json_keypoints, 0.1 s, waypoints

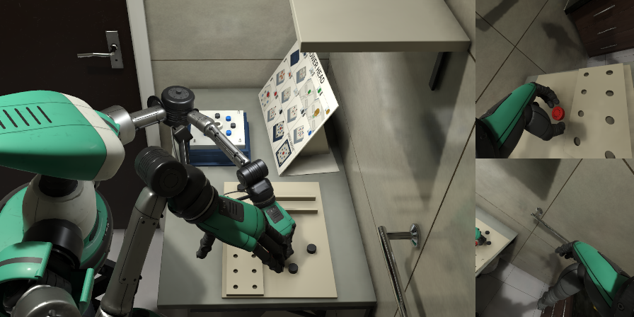R 439 -272 485, 0 0 -100, 100 0 0, 96, tips 15 -12 123, 21 106 124, 4 106 125, -13 107 122, -28 104 102. L 536 70 31, 1 -2 -100, -64 77 -2, 38, tips 15 -20 124, 24 -73 125, 6 -73 125, -10 -40 66, -21 -39 60. Base. Camera 427 -762 1154, 1 72 -69, 100 -1 1
{"right": {"points": [439.5, -271.9, 604.6, 381.1, -271.8, 484.8, 497.1, -271.6, 484.4], "thumb": [14.9, -12.0, 123.1], "index": [21.1, 105.6, 124.2], "middle": [3.9, 106.3, 125.3], "ring": [-12.5, 106.7, 121.6], "little": [-28.2, 104.4, 102.2]}, "left": {"points": [534.9, 71.6, 150.7, 516.8, 92.0, 30.3, 554.3, 47.2, 31.2], "thumb": [14.9, -19.9, 124.2], "index": [23.6, -73.4, 125.3], "middle": [6.1, -73.2, 125.1], "ring": [-10.3, -39.7, 66.2], "little": [-21.3, -39.0, 59.6]}, "base": [0.0, 0.0, 0.000]}

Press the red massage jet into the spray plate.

{"right": {"points": [438.9, -271.9, 604.6, 380.7, -271.9, 484.7, 496.7, -271.9, 484.6]}, "left": {"points": [534.6, 71.1, 149.3, 518.8, 89.4, 28.9, 553.0, 49.5, 29.8], "thumb": [14.9, -23.9, 124.2], "index": [23.6, -68.4, 125.3], "middle": [6.0, -68.2, 125.1], "ring": [-9.4, -39.8, 64.8], "little": [-21.0, -39.0, 59.6]}, "base": [0.1, 0.2, 0.000]}
